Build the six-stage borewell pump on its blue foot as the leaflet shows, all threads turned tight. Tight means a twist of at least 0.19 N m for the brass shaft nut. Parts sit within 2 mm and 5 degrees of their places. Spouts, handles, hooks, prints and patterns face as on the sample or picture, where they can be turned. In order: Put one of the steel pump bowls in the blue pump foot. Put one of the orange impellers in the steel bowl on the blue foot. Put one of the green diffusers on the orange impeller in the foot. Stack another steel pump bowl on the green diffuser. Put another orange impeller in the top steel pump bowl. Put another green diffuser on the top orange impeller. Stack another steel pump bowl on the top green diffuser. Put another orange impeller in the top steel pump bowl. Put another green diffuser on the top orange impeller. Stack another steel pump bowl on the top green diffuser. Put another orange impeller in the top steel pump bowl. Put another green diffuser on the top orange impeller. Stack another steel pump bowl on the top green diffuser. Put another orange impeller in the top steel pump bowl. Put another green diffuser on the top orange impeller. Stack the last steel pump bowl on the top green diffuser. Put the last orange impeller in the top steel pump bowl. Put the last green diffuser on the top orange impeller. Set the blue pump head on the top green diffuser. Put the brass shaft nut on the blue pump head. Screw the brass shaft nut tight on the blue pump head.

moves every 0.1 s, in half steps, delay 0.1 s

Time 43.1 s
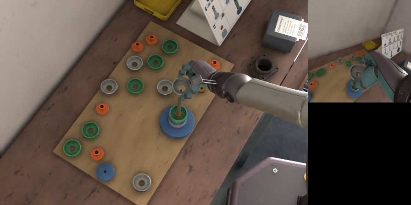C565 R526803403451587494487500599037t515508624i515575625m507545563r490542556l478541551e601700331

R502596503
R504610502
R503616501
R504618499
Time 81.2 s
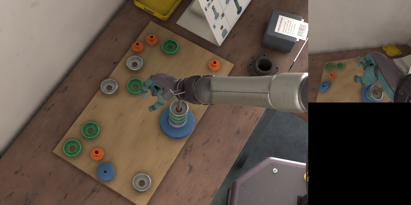C565 R499812393455586477455500589019t515523625i515570625m507544574r490540566l478539560e590703349

R403576451499496503500
R407584453501496502500
R411588456500496500500
R414592456500496500500
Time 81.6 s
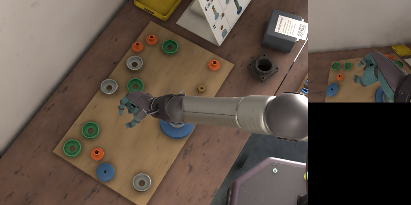C565 R483825385455586476453500588019t515523624i515571625m507544574r490540566l478539560e575717342

R418596458500494500500
R421600461500494500500
R428604464500494500500
R440602470
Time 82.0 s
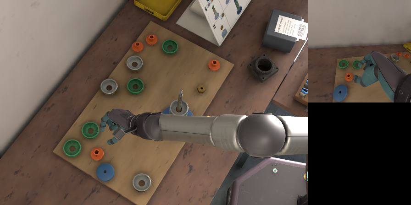C565 R468842377457587475450500587019t515523624i515571625m507544574r490540566l478539560e564734339

R454594478501496502500
R471578485
R486556493
R495534496
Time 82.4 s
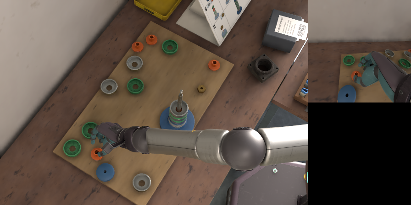C565 R460858373457587474448500586019t515523624i515571625m507544574r490540566l478539560e557752337

R500516500
hold
hold
hold
